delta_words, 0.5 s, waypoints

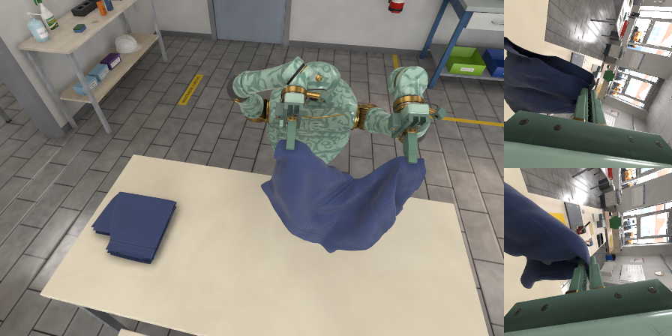R 83 528 537, -12 42 -90, -5 -91 -42, 6. L 368 531 488, -11 44 -89, -6 -90 -44, 3. Base. Camera 1106, -2 75 66, 100 3 0

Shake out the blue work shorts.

R up 1 tipaway 0 close 2 L right 0 tipaway 0 close 3
